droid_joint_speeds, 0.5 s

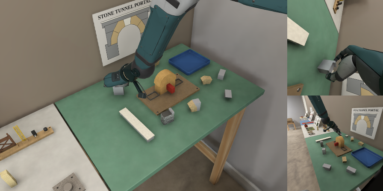R joints 24 77 79 -27 -53, 675 -292 51, 17 -60 -78, 96 27 0, 32, tips 15 14 125, 15 79 126, 7 44 74. Torso joints 869. Base. Camera 360 356 655, 22 -69 -69, -97 -25 -5

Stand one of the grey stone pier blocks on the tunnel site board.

[0.06, -0.10, 0.11, -0.10, 1.09, 0.89, 0.001, 0.015, -0.003, 0.002, -0.020, -0.004, 0.000, 0.000, -0.002, 0.000, 0.000, 0.000, 0.000]
